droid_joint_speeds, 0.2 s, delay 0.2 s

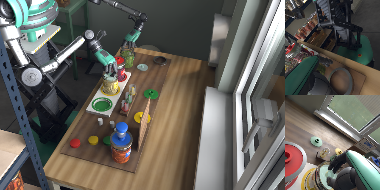R joints 19 14 -50 115 -15 -97 62, 418 -29 138, 7 -2 -100, 96 -26 7, 14, tips 14 33 124, 23 62 125, 6 62 125, -10 43 56, -22 41 51. L joints 39 52 -46 64 97 -94 -120, 407 361 57, 0 0 -100, 50 86 0, 96, tips 15 12 123, 24 -106 124, 6 -106 125, -10 -40 66, -22 -39 60. Torso joints 355. Base. Camera 806 -1078 963, -14 74 -65, 97 25 7

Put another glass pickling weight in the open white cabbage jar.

[0.00, 0.00, 0.00, 0.00, 0.00, 0.00, 0.00, 1.00, 0.000, 0.000, 0.000, 0.000, 0.000, 0.000, 0.000, 0.000, 0.000, 0.000, 0.000, 0.000, 0.000, 0.000, 0.000, 0.00, 0.00, 0.00, 0.00, 0.00, 0.00, 0.00, 0.00, 0.000, 0.000, 0.000, 0.000, 0.000, 0.000, 0.000, 0.000, 0.000, 0.000, 0.000, 0.000, 0.000, 0.000, 0.000, 0.000, 0.000, 0.000, 0.00]
